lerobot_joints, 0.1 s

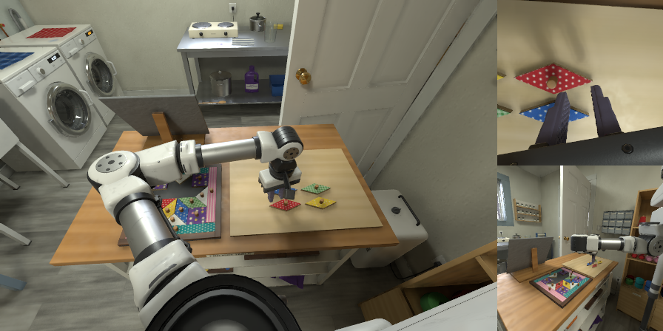R joints -30 88 92 124 93 90 82, 578 -210 884, 1 1 -100, -6 100 1, 26. Torso joints 644. Base. Camera 246 -23 1434, 65 -19 -74, -28 -96 0
{"j1.pos": -30.0, "j2.pos": 87.9, "j3.pos": 91.7, "j4.pos": 124.5, "j5.pos": 93.1, "j6.pos": 90.5, "j7.pos": 81.7, "grip.pos": 24, "t1.pos": 644.0, "forward.pos": 0.0, "left.pos": 0.0, "turn_left.pos": 0.0}

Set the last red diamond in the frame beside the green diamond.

{"j1.pos": -25.7, "j2.pos": 87.6, "j3.pos": 91.9, "j4.pos": 123.1, "j5.pos": 93.4, "j6.pos": 89.9, "j7.pos": 79.8, "grip.pos": 24, "t1.pos": 644.0, "forward.pos": 0.0, "left.pos": 0.0, "turn_left.pos": 0.0}
